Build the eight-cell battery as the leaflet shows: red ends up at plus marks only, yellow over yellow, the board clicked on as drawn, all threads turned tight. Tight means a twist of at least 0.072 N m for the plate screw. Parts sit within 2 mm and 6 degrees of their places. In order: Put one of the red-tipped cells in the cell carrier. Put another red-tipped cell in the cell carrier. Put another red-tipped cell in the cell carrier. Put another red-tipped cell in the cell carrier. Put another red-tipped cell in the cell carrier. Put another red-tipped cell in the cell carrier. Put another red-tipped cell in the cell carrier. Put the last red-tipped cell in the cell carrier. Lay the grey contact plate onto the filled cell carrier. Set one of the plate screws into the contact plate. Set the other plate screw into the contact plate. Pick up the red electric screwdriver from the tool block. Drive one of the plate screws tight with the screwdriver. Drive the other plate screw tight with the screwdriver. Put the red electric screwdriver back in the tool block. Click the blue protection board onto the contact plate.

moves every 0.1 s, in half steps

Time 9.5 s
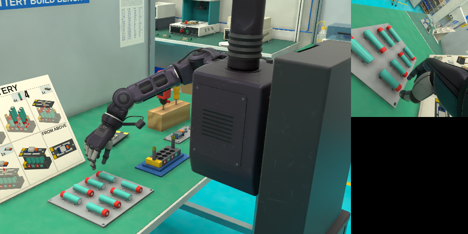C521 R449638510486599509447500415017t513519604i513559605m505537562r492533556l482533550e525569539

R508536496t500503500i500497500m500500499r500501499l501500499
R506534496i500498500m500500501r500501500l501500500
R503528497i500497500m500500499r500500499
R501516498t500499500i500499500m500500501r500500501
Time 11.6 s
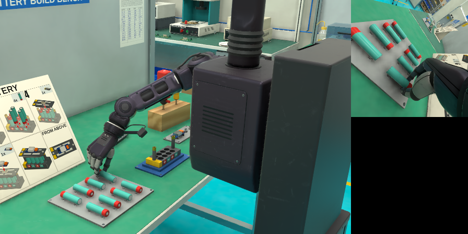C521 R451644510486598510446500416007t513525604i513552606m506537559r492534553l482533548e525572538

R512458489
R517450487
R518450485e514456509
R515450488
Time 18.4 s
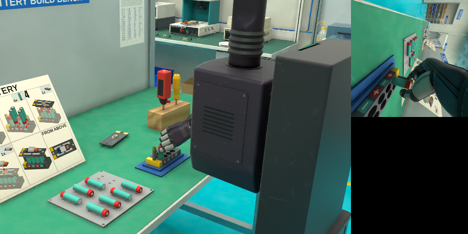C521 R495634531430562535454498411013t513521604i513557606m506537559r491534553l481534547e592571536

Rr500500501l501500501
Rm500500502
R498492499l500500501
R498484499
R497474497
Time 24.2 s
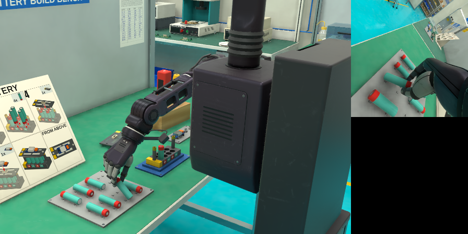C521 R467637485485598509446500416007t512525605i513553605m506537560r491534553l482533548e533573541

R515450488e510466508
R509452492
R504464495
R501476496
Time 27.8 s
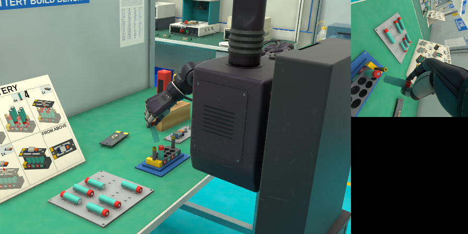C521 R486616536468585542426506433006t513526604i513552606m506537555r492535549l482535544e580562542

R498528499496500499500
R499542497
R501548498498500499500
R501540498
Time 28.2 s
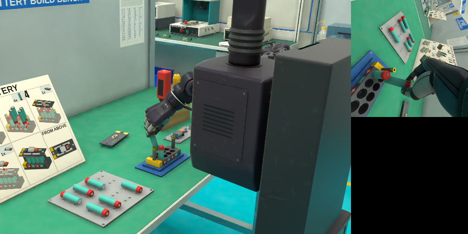C521 R486625536469586540426505432006t513526604i513552606m506537555r492535549l482535544e578563542

R499530497
R496518499
R498508499503500503500
R501504496507500511500
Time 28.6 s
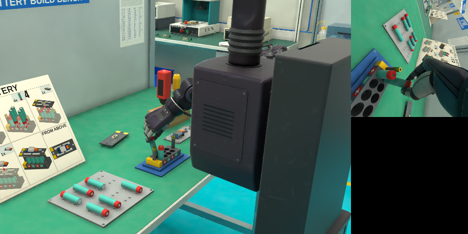C521 R486628536468585541426505433006t513526604i513552606m506537555r492535549l482535544e577565542

R507502492513500519500
R515504488518500527500
R520504486520500530500
R517506487516498527500t500509498i501491497m500500499r500500499
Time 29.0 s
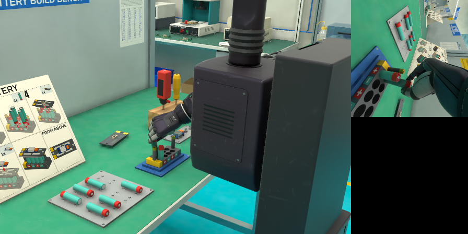C521 R488629535454574550426499433006t513526604i513552606m506537555r492535549l482535544e585570540

R512512489513498519500t500508498i501492497
R506520494t501510498i502490497l500500499
R503522497t503511497i502488496m500501499
R500520500t504513496i502487496r500501499
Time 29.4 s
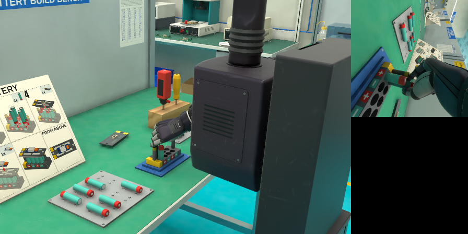C521 R490631533448567553427496432006t511526604i513552606m506537554r492535548l482535544e588573538

R499514502t504514495i502485495
R500510500t505515495i503484494m500500499
Rt505516495i503483494
hold
Rt506516495
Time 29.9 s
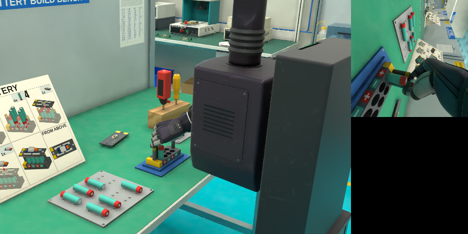C521 R490632534447566553427496432005t510527604i513552605m506538553r492536547l482535543e588574538

hold
R497506503497500491500
R494500504491500482500
R489494507486502474500
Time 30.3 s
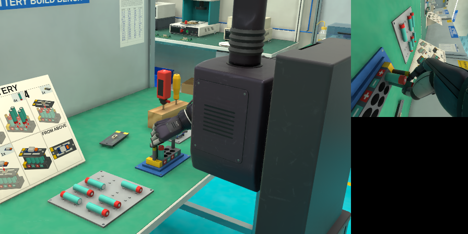C521 R489632534453572550426499432005t511527604i513552605m506538553r492536547l482535543e586572539

R487488508483502469500
R487484506484500471500
R491484501488500479500t502515495i502485495
R494492498493500489500t501513496i502487496
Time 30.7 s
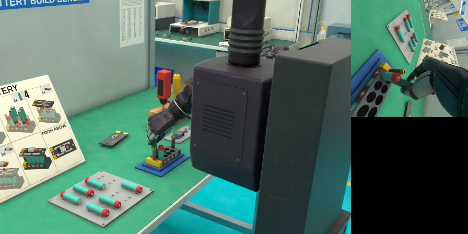C521 R488630535467584542426505433005t514527604i513552606m506538553r492536547l482535543e579566542

Rt500508498i501491498
Rt500507498i501492498
Rm500500501
Rr500500501
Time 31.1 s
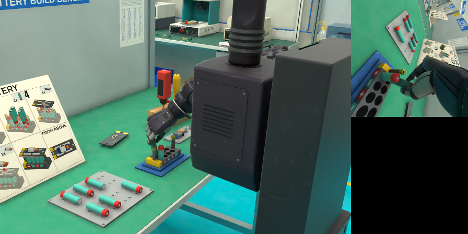C521 R488630535467585542426505433006t514526605i513553606m506538553r492536547l482535543e578565542

R501494498t499507498i501493497
R501484498t499506499i501493498m500499502r500499501l500500501
R499472497503500499500i501494498r500499501
R499460497504498499500t500505499r500499501l501499502
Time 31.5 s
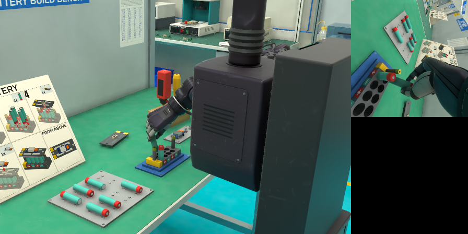C521 R488626535467584543426506432006t513526605i513553606m506537555r492535549l482535544e579564542

R499454497508496501500m499500502r500500501
R499458497513494500500i501495499r500500501
R499470497513494498500r500500501l500500501
R497484497513496498500m500500501
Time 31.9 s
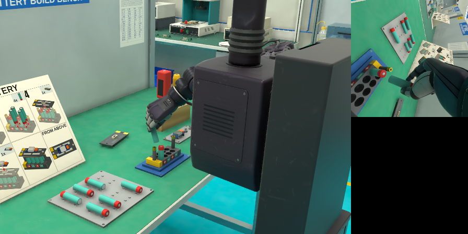C521 R488619535466581547429510431006t513526605i513553606m505537556r492535550l482534545e580562542

R496494499511498499500
hold
hold
hold
Rt500507498i501492498
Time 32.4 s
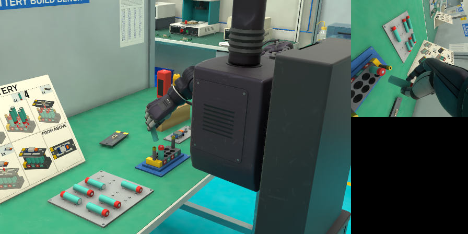C521 R487618535466579551429514430006t513526605i513553606m505537557r492535550l482534546e580562542

Rt500508498m500500499r500500499l500500499
Rt500509497i501491497m500501498
hold
Rr499500499l500501499
Ri501491498m500500499
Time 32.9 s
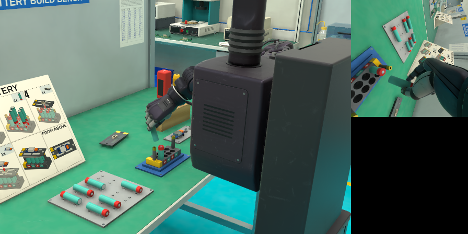C521 R487618535466579551429514430006t513526604i513552605m505538555r492535549l482534545e580562542

hold
R499504497497500501500
R499510497495502503500e502498501
R501524498495502503500e499500502
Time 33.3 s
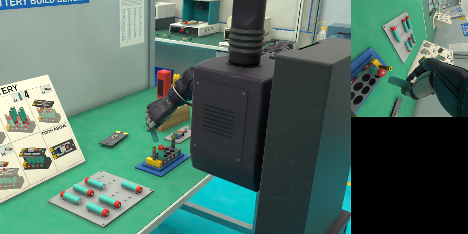C521 R487619535465580549429512431006t513526604i513552606m505537554r491535549l482535544e580562542

R501536498496502501500
R501544496
R499542496
R499536497
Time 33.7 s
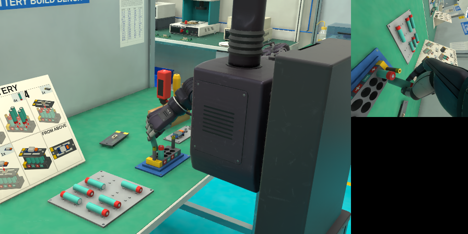C521 R487626535465581548428510431006t513526604i513552606m505537554r491535549l482535544e578564542

R499524497
R498514499499500502500
R496508501501500503500
R498504499504500506500
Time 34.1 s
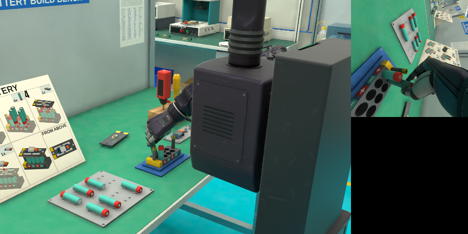C521 R487631535465580548428510431006t513526604i513552606m505537554r491535549l482535544e577566542

R504504495510500514500
R509504492515500524500
R514504490518500529500
R515504488516500527500i502490497r500501499
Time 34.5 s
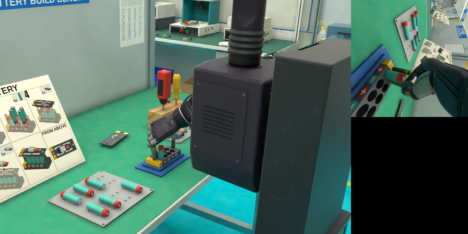C521 R488632535456572554427506432006t513526604i513552606m505537554r491535549l482535544e583571540

R512508489516500522500
R507508492511500516500t500508498
R504510495t500510497i502489496m500500499l501500499
R503510497t500512497i502487496
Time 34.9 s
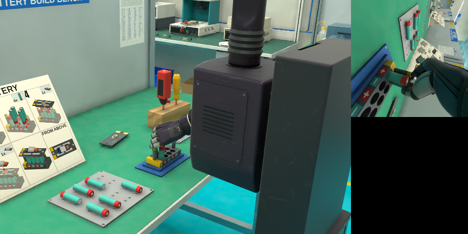C521 R489632533446560560426501432006t512526604i513552606m505538554r491536548l482535544e587575538

R503510499t501513496i502486495r500500499l500500499
Rt502514496i503484495
Rt502515495i503482493m500500499
Rt503515495i503481493
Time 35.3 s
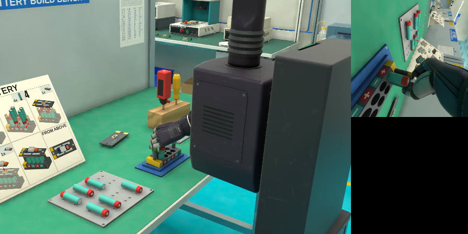C521 R489633533446560560426501432005t511528604i513553606m505537553r491536547l481535543e587575538

Rt502511496i502485495
R503504499t501504499i501495499
R503500499t500499500i500501500m500500501
Rt500497500i500503500
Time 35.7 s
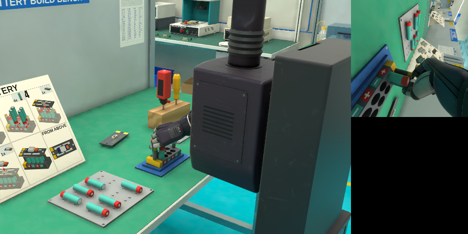C521 R489633533446560560426501432006t511528604i512554606m505537553r491536547l481535543e587575538

Rt500496500i500503500
R501498498
R501494498
hold
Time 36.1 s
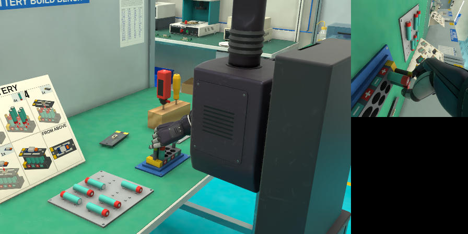C521 R490633533446560560426501432011t511524604i512558606m505537553r491536547l481535543e588575538

hold
R498498499i500499499
hold
hold
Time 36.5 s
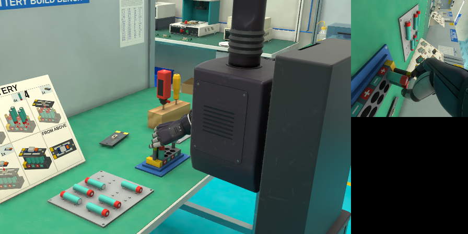C521 R490632533446560560426502432012t511523604i512558605m505538553r491536547l481535543e588575538

Ri500499500
R499496497
R499490497
R496484494499500497500
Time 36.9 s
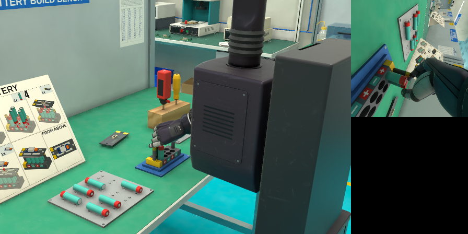C521 R490631533446560560427502432011t511523604i512557605m505538553r491536547l481535543e588574538

R489478490496498494500m500500502r500499502l501499502
R474476483491496490500t501496500i500503500m500498504r500497503l500499503
R456482473485492482500m500499506r500499505l501498503
R436490457477488473500i500502500m500500504l501499504
